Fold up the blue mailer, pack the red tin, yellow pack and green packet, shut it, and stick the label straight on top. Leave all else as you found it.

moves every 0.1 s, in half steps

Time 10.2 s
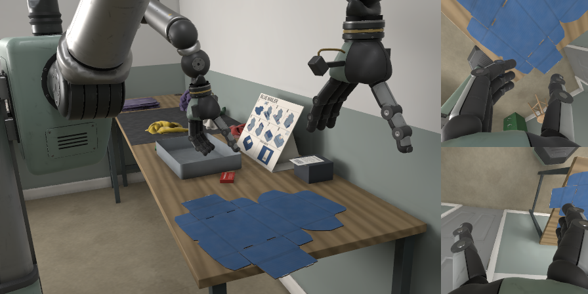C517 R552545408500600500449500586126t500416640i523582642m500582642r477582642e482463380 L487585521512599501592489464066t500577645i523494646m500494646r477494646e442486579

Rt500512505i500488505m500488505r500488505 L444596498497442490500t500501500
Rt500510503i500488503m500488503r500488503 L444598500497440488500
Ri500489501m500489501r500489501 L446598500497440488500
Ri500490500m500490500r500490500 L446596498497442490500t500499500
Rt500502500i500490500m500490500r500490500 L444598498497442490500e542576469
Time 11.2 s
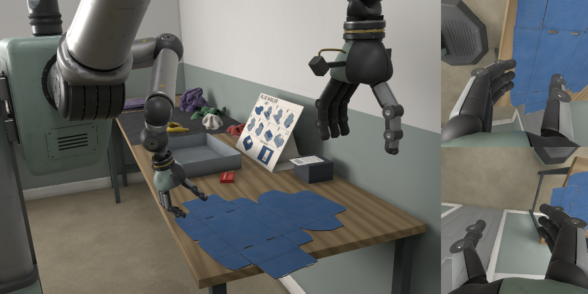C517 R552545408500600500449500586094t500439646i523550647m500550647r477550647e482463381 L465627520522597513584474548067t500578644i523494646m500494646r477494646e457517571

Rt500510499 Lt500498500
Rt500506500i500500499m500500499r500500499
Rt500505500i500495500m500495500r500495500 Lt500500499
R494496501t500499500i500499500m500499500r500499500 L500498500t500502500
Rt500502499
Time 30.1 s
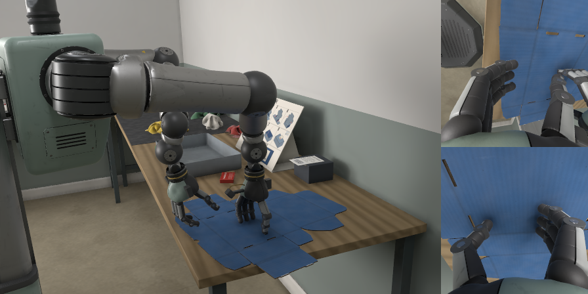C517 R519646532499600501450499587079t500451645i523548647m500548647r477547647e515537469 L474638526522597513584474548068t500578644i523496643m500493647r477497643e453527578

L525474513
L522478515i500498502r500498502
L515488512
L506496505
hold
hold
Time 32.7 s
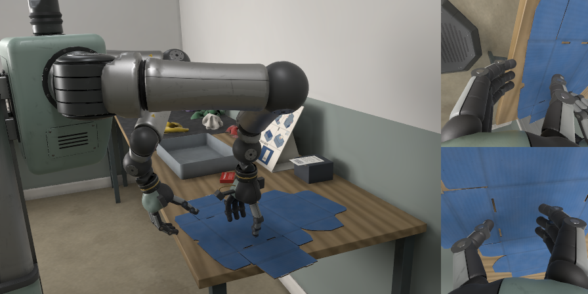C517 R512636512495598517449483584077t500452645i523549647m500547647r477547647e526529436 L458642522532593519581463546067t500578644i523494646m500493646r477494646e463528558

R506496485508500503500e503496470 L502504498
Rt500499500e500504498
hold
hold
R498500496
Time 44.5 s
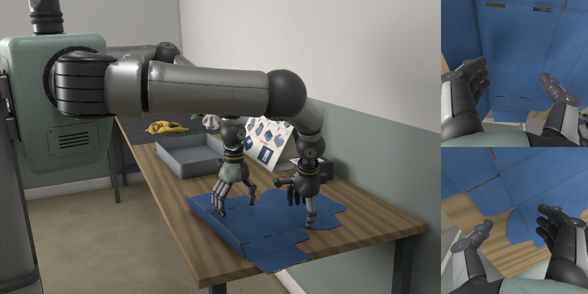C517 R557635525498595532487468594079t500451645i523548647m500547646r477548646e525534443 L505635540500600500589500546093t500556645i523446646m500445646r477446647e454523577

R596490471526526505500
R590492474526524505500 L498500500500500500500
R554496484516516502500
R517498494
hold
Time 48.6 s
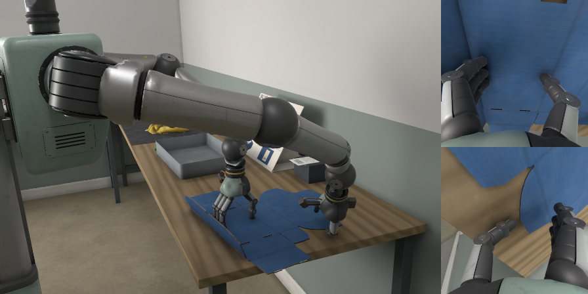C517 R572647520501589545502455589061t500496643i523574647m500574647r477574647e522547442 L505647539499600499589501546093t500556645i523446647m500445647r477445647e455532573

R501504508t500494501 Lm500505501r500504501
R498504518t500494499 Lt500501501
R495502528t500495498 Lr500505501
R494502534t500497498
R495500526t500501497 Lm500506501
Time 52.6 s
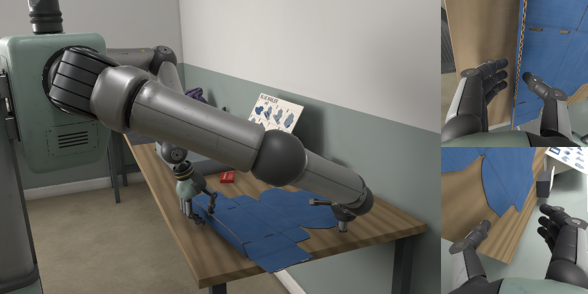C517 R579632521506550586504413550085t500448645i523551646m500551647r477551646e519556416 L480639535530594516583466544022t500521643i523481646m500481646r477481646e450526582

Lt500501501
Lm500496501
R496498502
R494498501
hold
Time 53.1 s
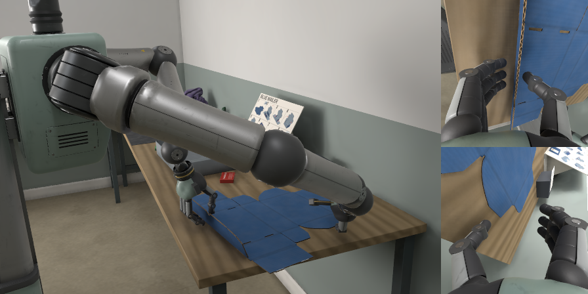C517 R578632522506550586504413550085t500448645i523551646m500551647r477551646e519556416 L480639535530594516583466544028t500524645i523478646m500478646r477478646e450526582

hold
R496498500
hold
R496498502 Lt500498500i500502500m500501500r500501500
Lt500495500i500505500m500505500r500505500
hold
Lt500495500i500505500m500505500r500505500
Lt500495500i500505500m500505500r500505500
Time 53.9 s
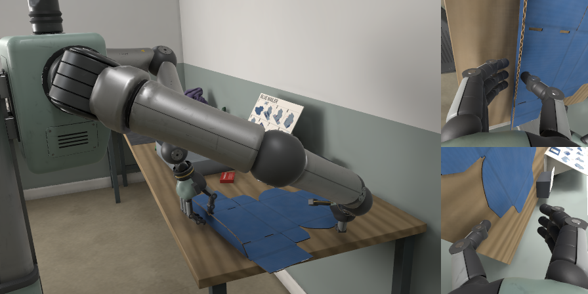C517 R578632522506550586504413550085t500448645i523551646m500551647r477551646e519556416 L480639535530594516583466544020t500520645i523482647m500482646r477482646e450526582

Lt500495500i500505500m500505500r500505500
Lt500495500i500505500m500505500r500505500
Lt500495500i500505500m500505500r500505500
Lt500495500i500505500m500505500r500505500
Lt500495500i500505500m500505500r500505500
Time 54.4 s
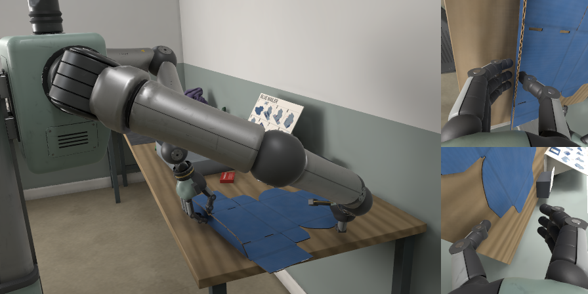C517 R578632522506550586504413550085t500448645i523551646m500551647r477551646e519556416 L480639535530594516583466544007t500513645i523489647m500489647r477489647e450526582

Lt500495500i500505500m500505500r500505500
Lt500495500i500505500m500505500r500505500
Lt500499500i500501500m500501500r500501500
Lt500490495i500505497m500505497r500505497
Lt500480489i500510495m500510495r500510495
Lt500474483i500514492m500514493r500513493
hold
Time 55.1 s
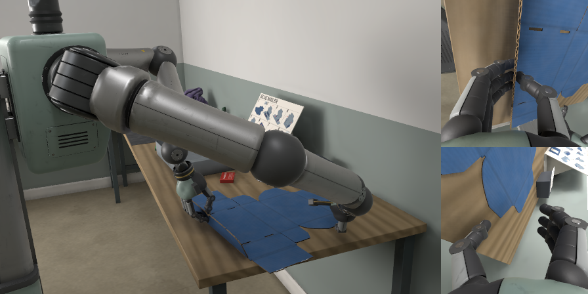C517 R578632522506550586504413550085t500448645i523551646m500551647r477551646e519556416 L480639535530594516583466544000t500508644i523493646m500493646r477494646e450526582

Lt500475485i500514494r500514494
Li500514494
Lm500514494
L498492500i500515493
R496506504 L502464502498500504500
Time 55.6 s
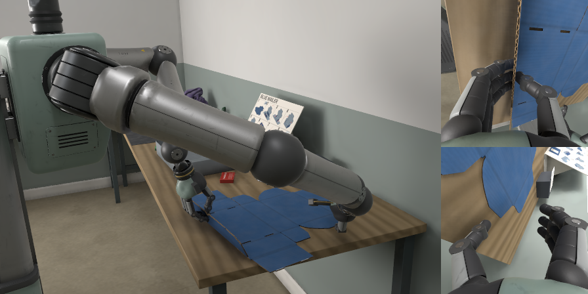C517 R578632522506550586504413550085t500448645i523551646m500551647r477551646e519556416 L480638535530594516583466544000t500508644i523493646m500493646r477494646e450526582

R493514507 L507434505497500506500
R491518511 L513420510497500508500
R493516509 L513420510495500507500
R494510503 L515422510495498507500e478438516
L515428510495498507500
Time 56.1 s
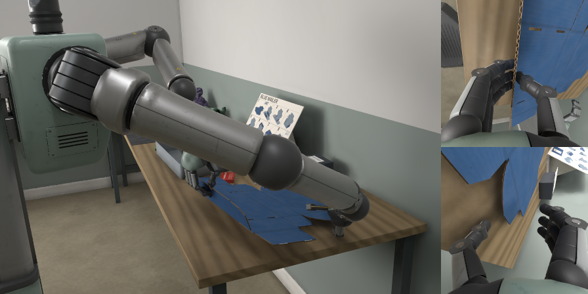C517 R577636523506550586504413550085t500448645i523551646m500551647r477551646e519559419 L484617537523597512585474546000t500508644i523494646m500494646r477494646e445511586

R498496500 L509454505
L502482500500500502500
hold
hold
hold
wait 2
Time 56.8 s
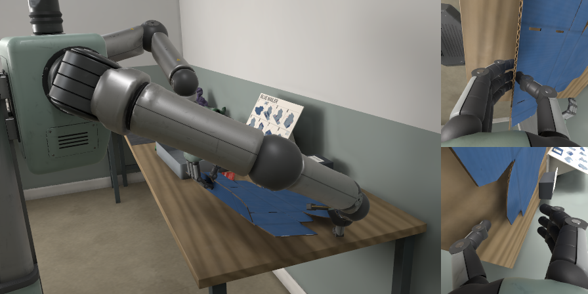C517 R577636524506550586504413550085t500448645i523551646m500551647r477551646e519559419 L485614538521597511586476546000t500508644i523494646m500494646r477494646e444506587

R496496498
hold
hold
hold
R490498519506498499500
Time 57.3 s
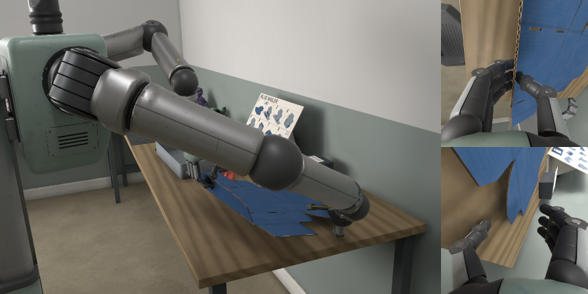C517 R577636523506550586504413550085t500448645i523551646m500551647r477551646e519559419 L485614538521597511586476546000t500508644i523494646m500494646r477494646e444506587

R484500534514496498500
R477500542516496498500
R476500537512498499500
R470498537510498499500
R461496538510496499500 L496504500
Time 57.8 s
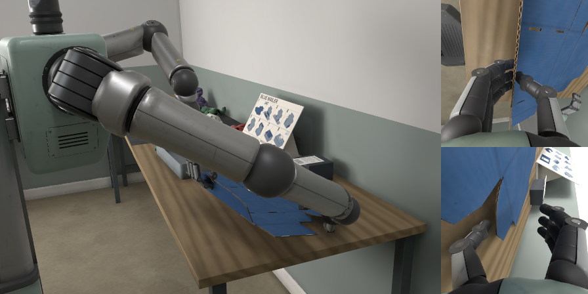C517 R572636533504539592502408539085t500448645i523551646m500551647r477551646e516565424 L485614538521597511586476546000t500508644i523494646m500494646r477494646e444506587

R460496536508496499500 L490528497502500496500
R460496536508494501500 L483554494503500492500
R460496536510494501500 L481566492503500492500
R462496532508494499500 L481564492505500493500
R476496519504496498500 L483562492505500493500
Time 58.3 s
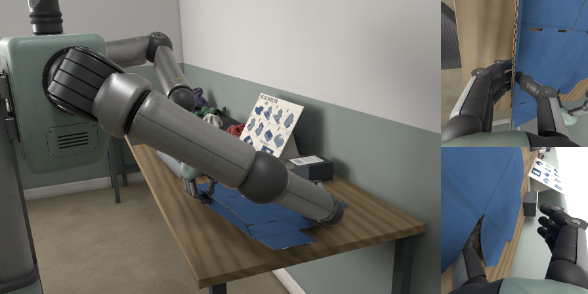C517 R562636543499532595500405532085t500448645i523551646m500551647r477551646e514569427 L482627536526595514584470545000t500508644i523493646m500494646r477494646e447517585

R489496507 L487560492503502494500
L491550495503502494500e511536491
L492536497
L494520499502500498500
Rt500499501 Lt500476486m500514492
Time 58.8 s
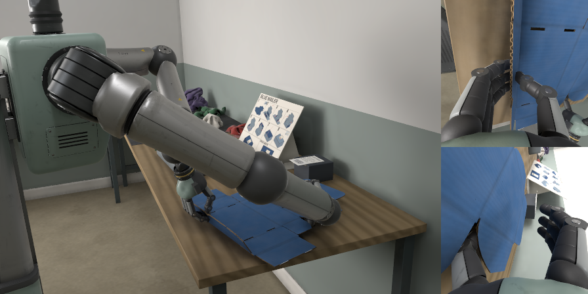C517 R561636544498531595499405531085t500448645i523551646m500551647r477551646e513570428 L481639535530594516583466544000t500508644i523493647m500494646r477495646e450526582

L496498500
R498496500
Lt500482490i500512494m500511495r500510495
Lt500494497i500504498m500504498r500503498
Lt500501500i500499500m500500501r500499500
Rt500501500 Lm500499500
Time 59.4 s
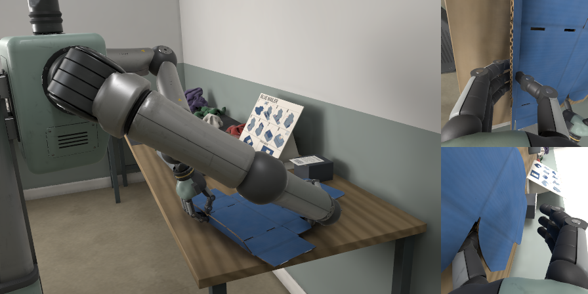C517 R561635544499531595500405531086t500447646i523551646m500551647r477551646e513569428 L480639535530594516583466544000t500510644i523491647m500492647r477493646e450526582

Lr500499500
Rt500501499 Lt500501500i500499500m500499500r500499500
Lt500503500i500497500m500497500r500497500
Lt500508500i500492499m500492499r500492500
Lt500512500i500490499m500489499r500489500
Lt500513500i500489500m500488500r500487500
Lt500513500i500489500m500488500r500487500
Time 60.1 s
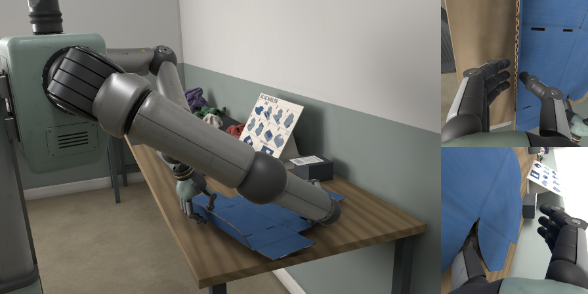C517 R561636544499531595499405531085t500448645i523551646m500551647r477551646e513569428 L480639535530594516583466544020t500520644i523482646m500482646r477483646e450526582

Lt500513500i500488500m500488500r500487500
Lt500513500i500488500m500488500r500487500
Lt500513500i500488500m500488500r500487500
Lt500513500i500488500m500488500r500488500
Lt500513500i500488500m500487500r500488500
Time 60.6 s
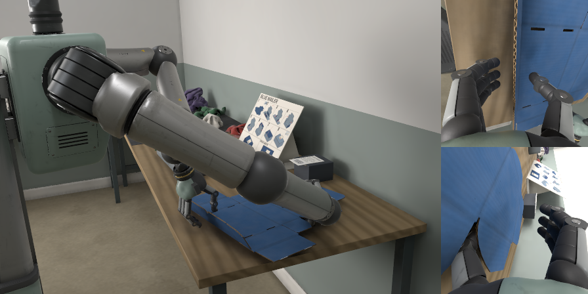C517 R561636544499531595499405531085t500448645i523551646m500551647r477551646e513569428 L480639535530594516583466544054t500537645i523465646m500465646r477465646e450526582

Lt500509500i500491500
hold
Rt500499501
hold
L496494500
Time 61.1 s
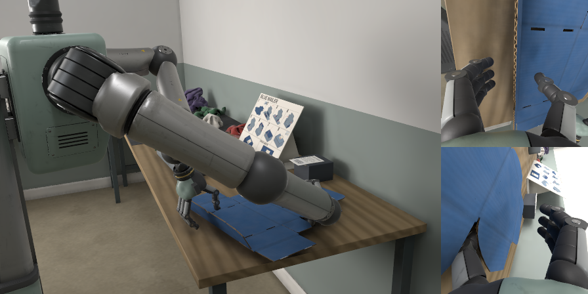C517 R561636544499531595499405531086t500447645i523551646m500551647r477551646e513569428 L480639535530594516583466544072t500546645i523456646m500456646r477457646e450526582

L489468495
L481442492
L485430492498500502500
Rt500501500 L500432498495500507500
L533452512492498517500
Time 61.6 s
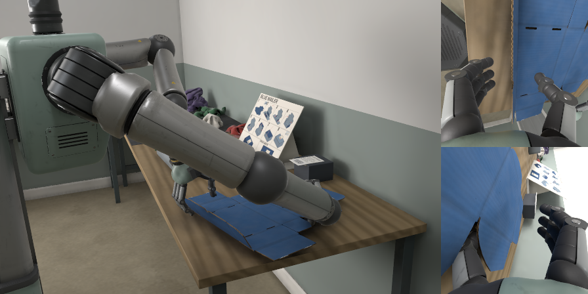C517 R561635544499531595499405531086t500447645i523551646m500551647r477551646e513569428 L478625534528595514584469544072t500546645i523456646m500456646r477456646e448516584

L564476523487498527500
Rt500501499 L577494529485500528500e493494507
L579504529485500526500e509502489
Re503496510 L572522524488500521500
L562540517490500515500
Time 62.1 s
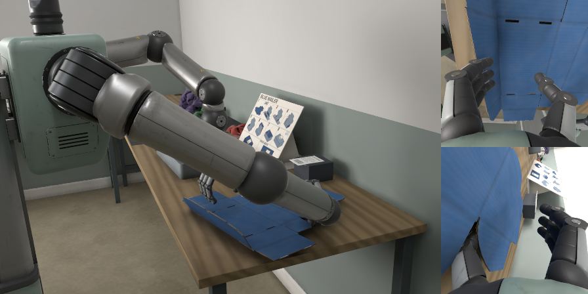C517 R561636544499531595500405531085t500448645i523551646m500551647r477551646e514569428 L498625540504600502588495547072t500546645i523456646m500456646r477456646e448515583

L543558507495500507500
L526568501498500504500
L510566499
L502556498
L496544500
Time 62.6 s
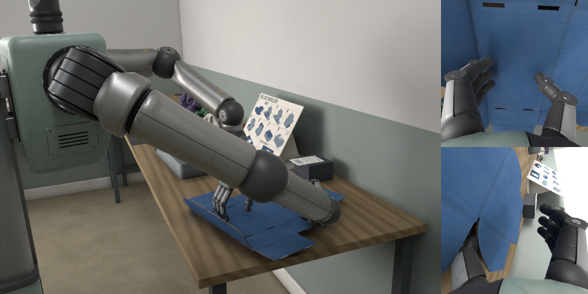C517 R561636544499531595499405531085t500448644i523551646m500551647r477551646e514569428 L505642541499600499588501547072t500546645i523456646m500456646r477456646e454528576

L496534500
Rt500500501 L496526500
Rt500500501 L496522500
L496524500
R498498502500500500500 L496530500t500500501m500500501r500499501
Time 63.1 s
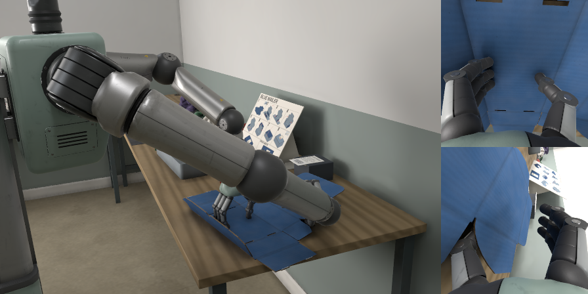C517 R560635543499531595499405531087t500446645i523551646m500551647r477551646e514569428 L505647541500600499588501547073t500546644i523456646m500456646r477456646e454531575

L496530500i500500501
hold
Rt500502500
hold
R498498502500498498500 Lr500501502
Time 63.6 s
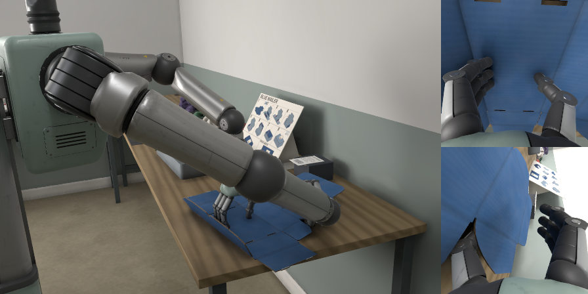C517 R560636543498531595499405531086t500447645i523551646m500551647r477551646e513569429 L505647541500600499588501547073t500545645i523455646m500454646r477455646e454532574

R488496501506488483500t500502500 Lm500502502
R476496499510480465500 Lt500502501i500502502
R470498497513476457500 Lm500503502
R466496496515474455500 Lm500503501
R466492494515474457500 Lt500503501i500502501r500501501
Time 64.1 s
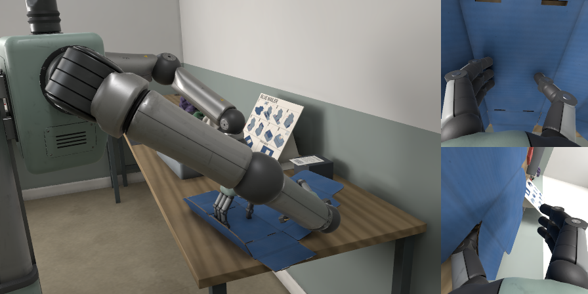C517 R553635542488522597462409516087t500446645i523551646m500551647r477551646e513570429 L505647541499600499588501547072t500545645i523455647m500455647r477455647e455532574

R467486490513476457500
R466478484513476455500t500503501
R464472480513476455500t500504501 Li500503501m500503501r500501501
R463466476515480455500 Li500503500
R459462471517482454500 Lt500504500m500504500
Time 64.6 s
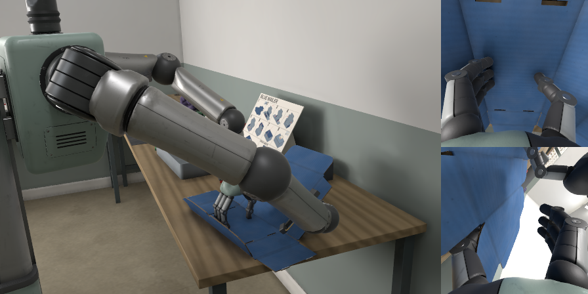C517 R544628537476517596426433493086t500447645i523551646m500551647r477551646e515566423 L505647541499600499588501547072t500545645i523455647m500455647r477455647e455532574

R452462466517480456500e517464460 Lr500502500
R446466462517480458500t500504500e518460464
R442472459515478461500e514460463 L494532499
R444480463508478465500 Lt500503501
R459494473503476460500 Lr500500501
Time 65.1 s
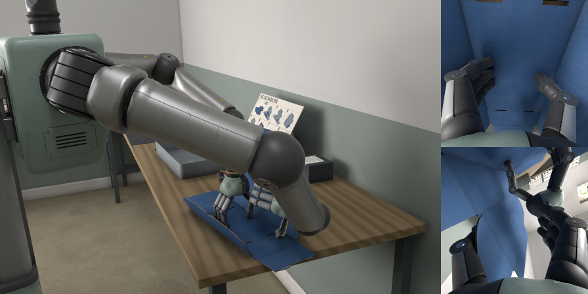C517 R529622525464516592410466471085t500448645i523551646m500551647r477551646e519556412 L505647541499600499588501547073t500546645i523456646m500456646r477456646e454532575

R473510487497474455500
R488520499491474453500
R493526505489476452500
R493528507488476450500t500502500e516456532 Lt500502501
R493530507487478452500e513462528
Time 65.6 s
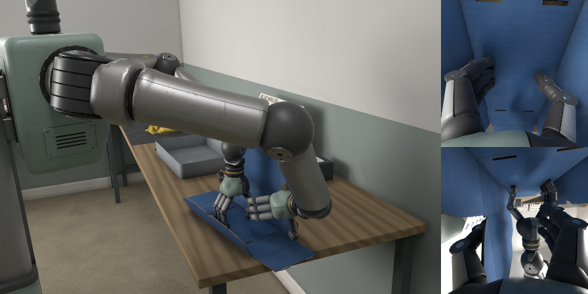C517 R527628524458538582412504453085t500448645i523551646m500551647r477551646e524545417 L505647541500600499588501547073t500546645i523456646m500456646r477456646e454532575

R491540507484484462500e509478527
R487550507481490476500e503494523
R487552509482494486500t500502501e499508522 Li500501501r500499502
R493546505485498492500e498514520
R496538502490500497500e496516514
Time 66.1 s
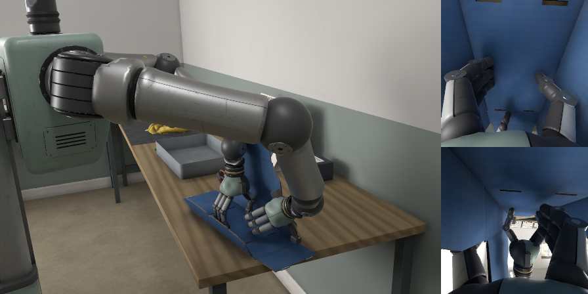C517 R525639524460554574417513446085t500448645i523551646m500551647r477551646e524544422 L505647541500600499588501547072t500546645i523456647m500455647r477456647e454532575

R498532500 Lt500503500m500503501
R498528502t500501500
R498528500
R498530500 Lr500499501
Rt500500499
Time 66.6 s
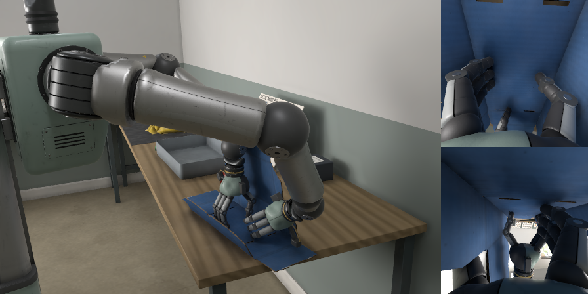C517 R525641525460555573417511446085t500448645i523551645m500551647r477551646e524546424 L505647541499600499588501547072t500547645i523457647m500456647r477457647e455532574

Ri500499502 Lr500498501
R496528498498502496500
hold
Ri500499502 Lt500501500m500501500
Rt500499500i500501502m500501500r500501500 L496528502r500497500
Rt500495500i500505502m500505500r500505500 L491506511497498494500i500499500
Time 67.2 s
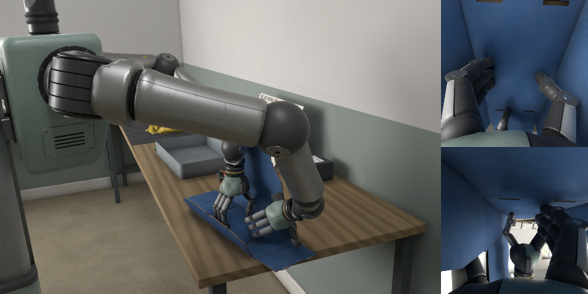C517 R525641525459555573417510445086t500448644i523551646m500551647r477551646e524546424 L505647541499600499588501547072t500546645i523456647m500456647r477457647e455532574

Rt500493500i500507502 L483480524491496491500r500497501
R494528497t500493500i500507502 L473458543485496488500r500499500
Rt500494500m500502500r500502500 L466446554478496485500t500499500m500499500r500501500e416462597
Ri500505501 L454460569474498483500
Ri500506500 L446476582470502482500
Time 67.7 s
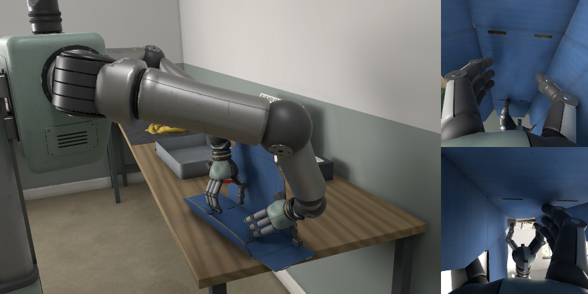C517 R526641525459555572417510445098t500440645i523554647m500556647r477556647e524545424 L498638553510598483587499550072t500547645i523456647m500457647r477455647e436526596

Rt500501500i500507500 L443484590468504482500m500499500
Rt500502500 L445486590468502480500
Rt500503500i500508500 L445486590468502480500
Ri500508500 L449484589466502480500
Ri500509500 L475476576463504474500
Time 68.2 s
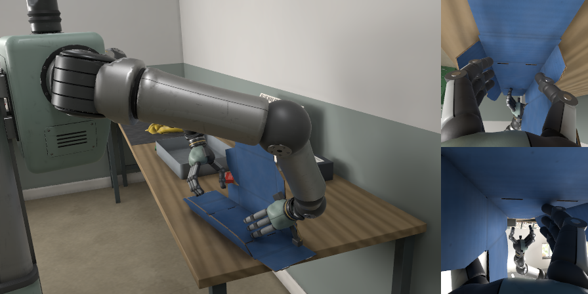C517 R526641525459555573417510445097t500441645i523554647m500556647r477556647e524545424 L484633577527585455588498548073t500547645i523456647m500456647r477455647e401528614

Ri500509499 L503470561458504465500
Ri500510499 L529464544456504461500
L541464529458504461500
Ri500510499 L529476511475502475500
Ri500510499 L510492501491500491500
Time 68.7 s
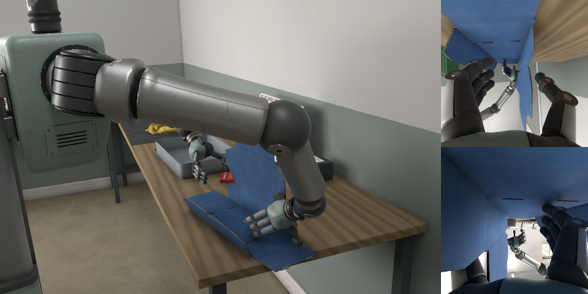C517 R526641525459555573417510445096t500442645i523555647m500556647r477556647e524545424 L489624587546554429587487547073t500547645i523456647m500456647r477455647e394537614

Ri500510499 L502498498
hold
Ri500511500
hold
L502500498
Ri500512499 L502502496
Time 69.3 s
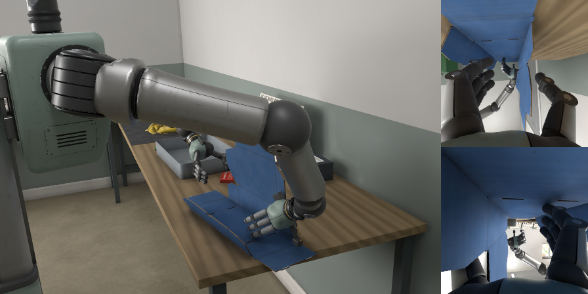C517 R526641525459555573417510445096t500442645i523555647m500556647r477556647e524545424 L490624587547553429587487547073t500547645i523456647m500456647r477455647e394537614

hold
L500500498
hold
Ri500513499
Lt500503500i500497500m500496500r500497500
Lt500518500i500482500m500482500r500483500
Lt500538493i500466495m500466495r500462493
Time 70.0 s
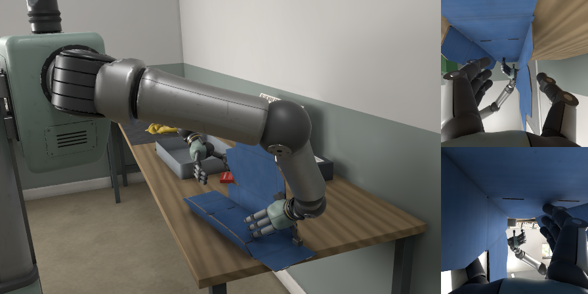C517 R527641525459555573417510445096t500442645i523555647m500556647r477556647e524545424 L490624587547553429587487547090t500554645i523447647m500447647r477446648e394538614

Ri500513498 Lt500549483i500453487m500453487r500456488
Lt500543480i500458482m500457482r500460483
Ri500514498 Lt500527484r500475486
Lt500513490i500487491r500486491
Lt500506495m500496496
